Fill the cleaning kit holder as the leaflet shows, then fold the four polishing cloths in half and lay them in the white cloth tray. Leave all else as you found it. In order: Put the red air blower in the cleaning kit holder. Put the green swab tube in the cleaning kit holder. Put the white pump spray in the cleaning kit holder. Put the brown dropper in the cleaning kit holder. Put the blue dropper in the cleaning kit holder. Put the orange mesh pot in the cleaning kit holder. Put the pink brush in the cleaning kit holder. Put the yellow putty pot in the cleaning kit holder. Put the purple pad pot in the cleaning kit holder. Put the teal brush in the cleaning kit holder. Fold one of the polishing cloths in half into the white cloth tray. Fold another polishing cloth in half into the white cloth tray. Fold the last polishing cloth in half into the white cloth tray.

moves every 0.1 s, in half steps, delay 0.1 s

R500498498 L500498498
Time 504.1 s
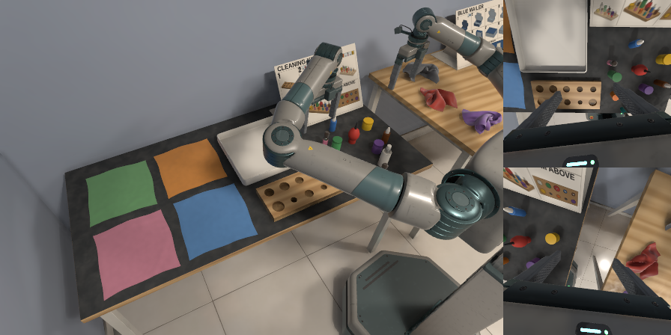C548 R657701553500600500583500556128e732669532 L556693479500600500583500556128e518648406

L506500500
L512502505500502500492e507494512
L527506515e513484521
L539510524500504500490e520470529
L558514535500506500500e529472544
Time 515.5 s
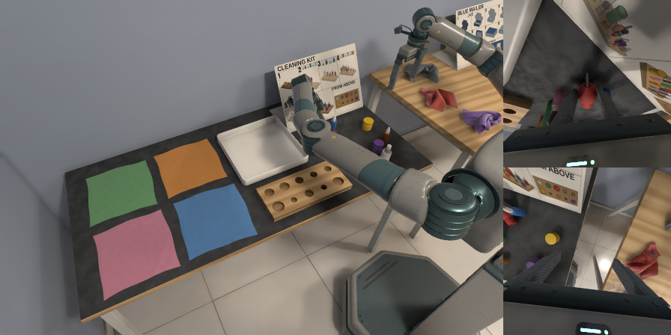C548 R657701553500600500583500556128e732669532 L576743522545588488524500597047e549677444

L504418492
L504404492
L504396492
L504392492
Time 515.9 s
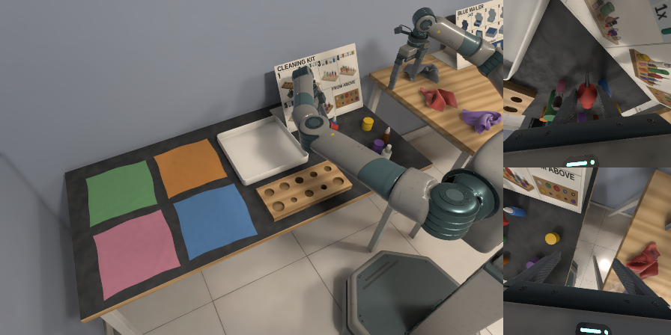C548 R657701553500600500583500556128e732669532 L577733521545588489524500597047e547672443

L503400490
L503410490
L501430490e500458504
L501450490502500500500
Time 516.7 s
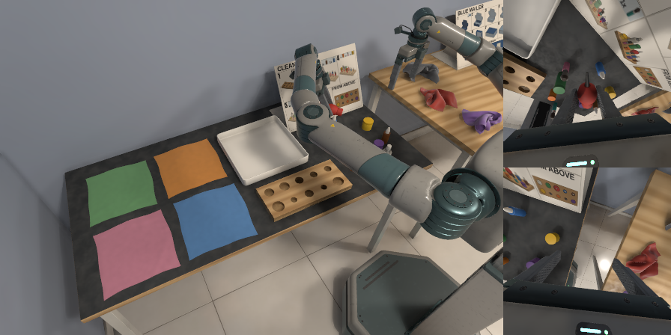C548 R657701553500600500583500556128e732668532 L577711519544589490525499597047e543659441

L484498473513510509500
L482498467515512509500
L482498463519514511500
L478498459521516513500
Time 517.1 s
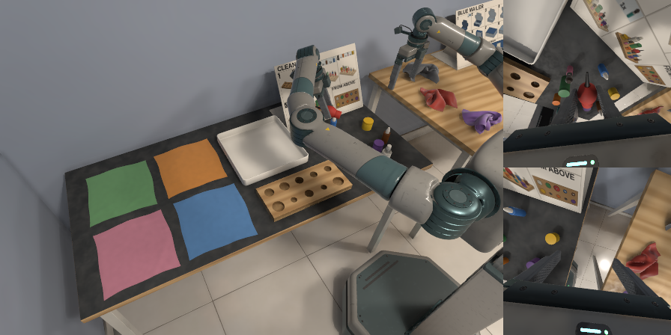C548 R657701553500600500583500556128e732668532 L575711516540592493530494595047e538659436

L475498455523518515500
L473498453523520515500
L473498451525520517500
L469498448527522519500
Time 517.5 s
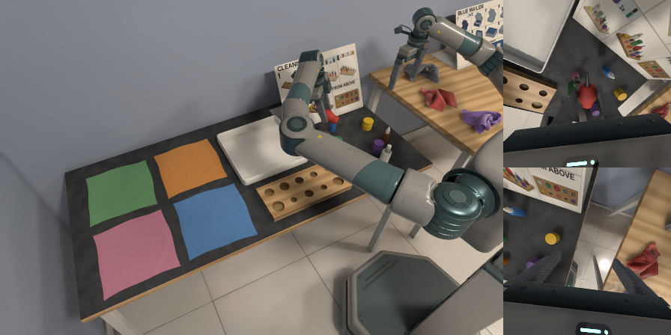C548 R657701553500600500583500556128e732668532 L570711509531595503541484590047e527659424

L467498446529522518500
L467498442529524520500
L467498440531524520500
L467498440531524522500
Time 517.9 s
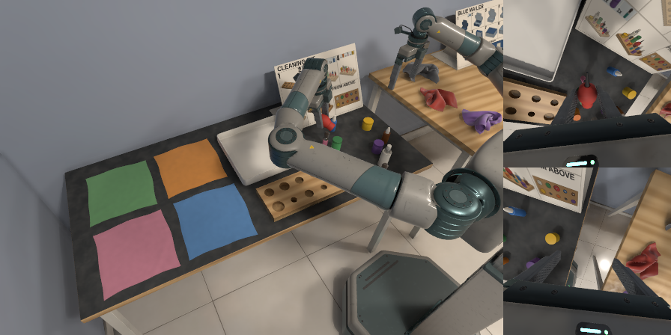C548 R657701553500600500583500556128e732668532 L565711501522597515553476581047e519659411

L465496440533526522500
L464496438533526522500
L464494436533526522500
L466494436533526522500e466506392
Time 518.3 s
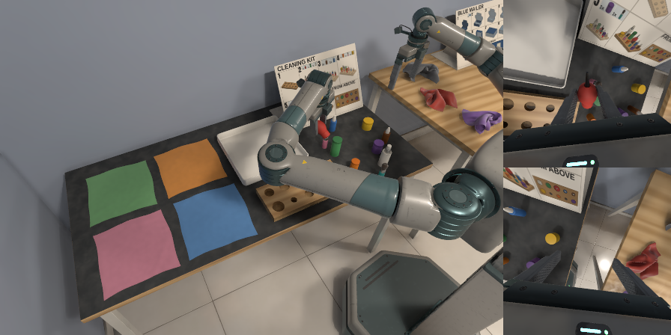C548 R657701553500600500583500556128e732668532 L560711493514595528566470569047e513660399

L466494436533526522500
L466494438533526524500
L468492438533526522500
L469492440533526522500
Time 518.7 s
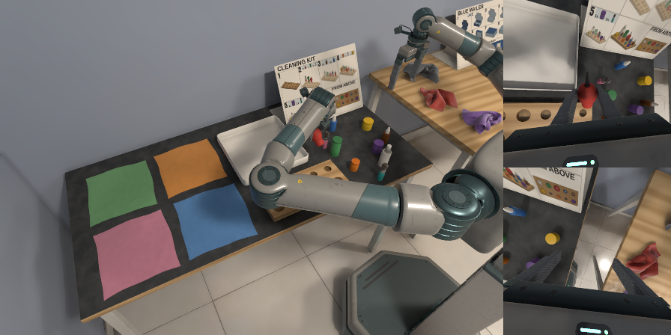C548 R657701553500600500583500556128e732669532 L554710482506589546580468551047e507662376

L471492440533526522500
L471492442531526522500
L473494443531524520500
R502498498 L475492445529522520500
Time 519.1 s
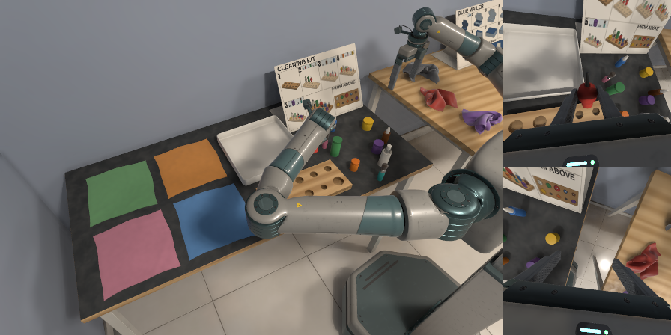C548 R657701553500600500583500556128e732669532 L549709473504580560590471533047e506665356

L477492447529522518500
L479492449527520519500
L479492453525520519500
L482492457523518517500
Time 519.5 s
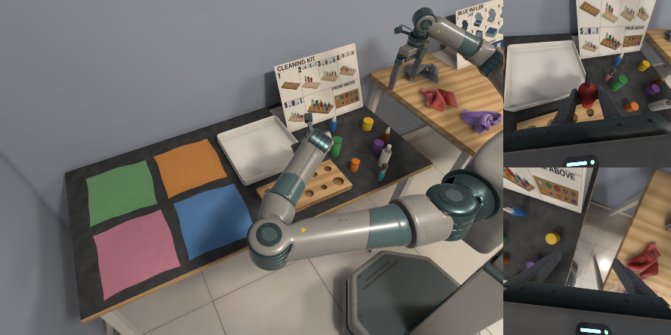C548 R657701553500600500583500556128e732669532 L545708466504571570595475520047e507666341

L484492461521516515500
L484494465521514513500
L488502469517512511500
L488512471515512509500
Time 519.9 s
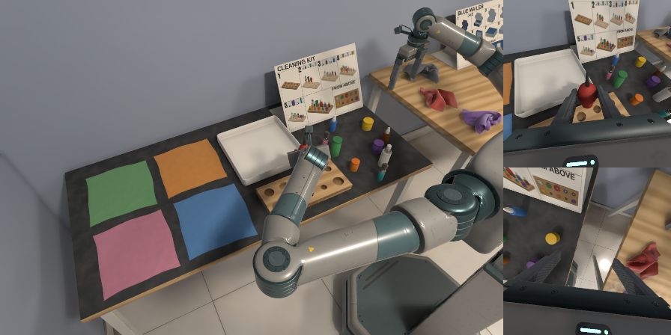C548 R657701553500600500583500556128e732669532 L542707460505562578598482508047e511666327

L493526476512510507500
L493542480510508507500
L495556486
L497564490504502504500
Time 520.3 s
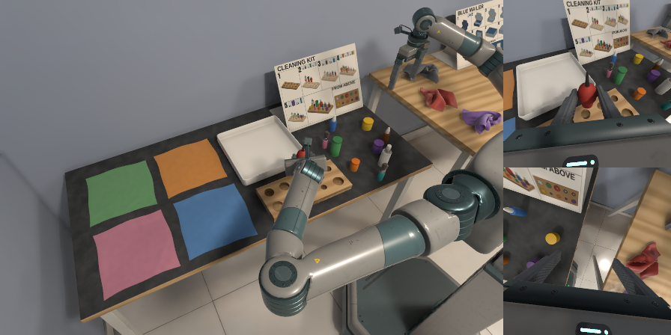C548 R657701552500600500583500556128e732669532 L540711456507557582599486501047e514666318

L500566494
L502562496
L502550498
L502536498
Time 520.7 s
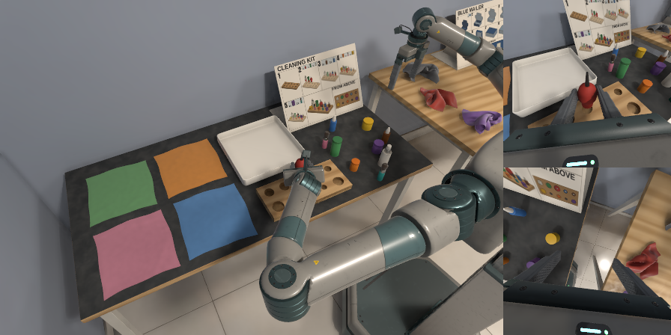C548 R657701553500600500583500556128e732669532 L540721455507555583599488500047e515669317

L502520498
hold
hold
L502500498
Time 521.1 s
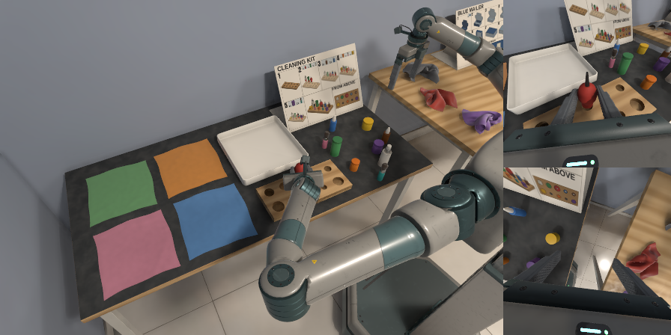C548 R657701553500600500583500556128e731669532 L540726455507555583599488500047e515670318

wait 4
L504498500
hold
hold
hold
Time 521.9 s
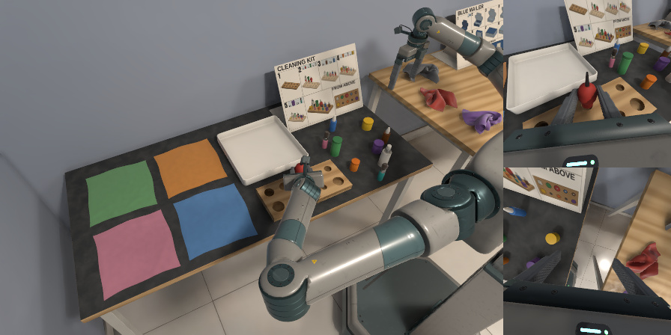C548 R657701553500600500583500556128e732669532 L540726455507555583599488500047e514670318

L502500500502500500500
L502502500
L502506500502500502500
L502508500504500502500
L502508502
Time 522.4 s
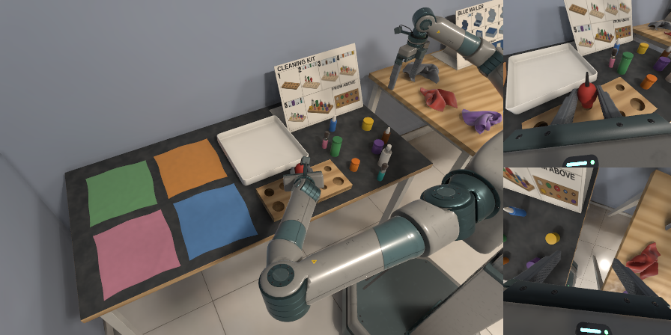C548 R657701553500600500583500556128e732669532 L540727455507555583599488500047e514671318

L504510502504500502500
L504508502
L502506500
hold
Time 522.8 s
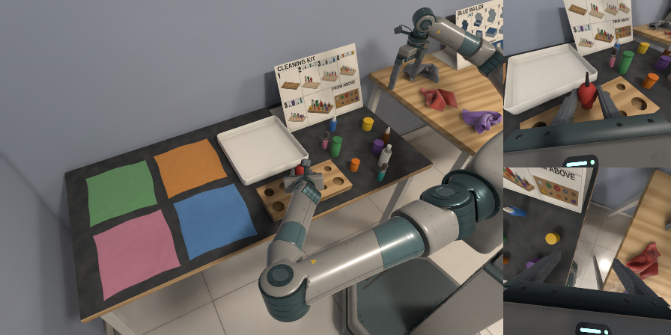C548 R657701553500600500583500556128e732669532 L540729455506553585599489500047e515672318

hold
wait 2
L502500500
L502502500
L500504500
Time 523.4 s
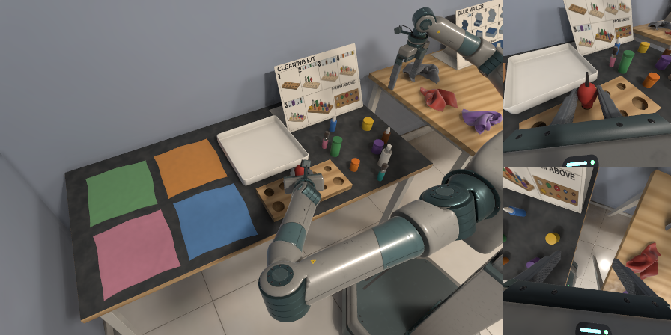C548 R657701553500600500583500556128e732669532 L540729455506553585599489500047e515672318

L500506500
L502508500
L502512500
L502514498
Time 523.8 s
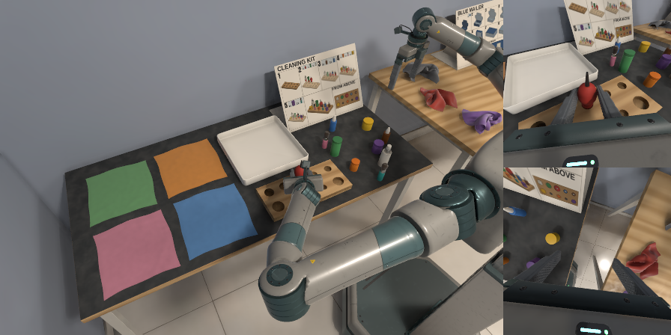C548 R657701553500600500583500556128e732669532 L540731455506553585599489500047e514673319

L502514498
L502512498
L502510498
L502506500
